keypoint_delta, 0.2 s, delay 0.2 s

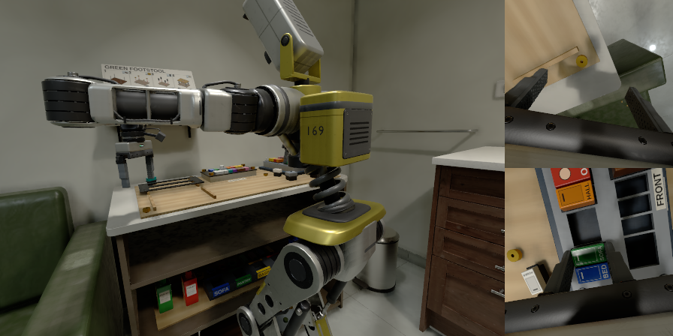R 200 195 1270, -19 94 29, 84 1 54, 43. L -370 148 704, 0 100 0, -17 0 -99, 110. Base. Camera 1075, -1 18 98, 100 4 0

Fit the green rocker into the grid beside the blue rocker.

R500500500487500492513500508 L500500500 B500500500
